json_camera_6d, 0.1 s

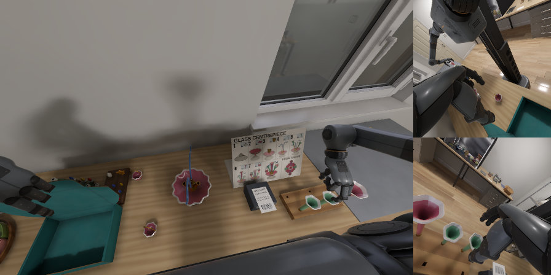R 499 201 579, -1 74 67, 3 67 -74, 76, tips 17 0 124, 28 93 125, 6 93 125, -13 40 66. L -427 166 364, 0 67 74, -96 -22 20, 47, tips 17 -3 124, 27 -89 125, 6 -44 75, -13 -40 66. Base. Head -10 48. Camera 797, 0 -67 -74
{"right": {"position": [0.499, 0.201, 0.579], "rotation": [1.000, -0.012, 0.029, 0.029, 0.668, -0.743], "gripper": 0.076, "thumb": [0.017, 0.000, 0.124], "index": [0.028, 0.093, 0.125], "middle": [0.006, 0.093, 0.125], "ring": [-0.013, 0.040, 0.066]}, "left": {"position": [-0.427, 0.166, 0.364], "rotation": [-0.293, 0.705, -0.645, -0.956, -0.217, 0.197], "gripper": 0.047, "thumb": [0.017, -0.003, 0.124], "index": [0.027, -0.089, 0.125], "middle": [0.006, -0.044, 0.075], "ring": [-0.013, -0.040, 0.066]}, "base": [0.000, 0.000, 0.000], "head": [-0.176, 0.838]}

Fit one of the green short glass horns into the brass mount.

{"right": {"position": [0.540, 0.226, 0.592], "rotation": [0.985, -0.122, 0.119, 0.170, 0.650, -0.741], "gripper": 0.076, "thumb": [0.017, 0.000, 0.124], "index": [0.028, 0.093, 0.125], "middle": [0.006, 0.093, 0.125], "ring": [-0.013, 0.040, 0.066]}, "left": {"position": [-0.427, 0.166, 0.364], "rotation": [-0.293, 0.705, -0.646, -0.956, -0.217, 0.197], "gripper": 0.047, "thumb": [0.017, -0.003, 0.124], "index": [0.027, -0.090, 0.125], "middle": [0.006, -0.044, 0.075], "ring": [-0.013, -0.040, 0.066]}, "base": [0.000, 0.000, 0.000], "head": [-0.176, 0.838]}
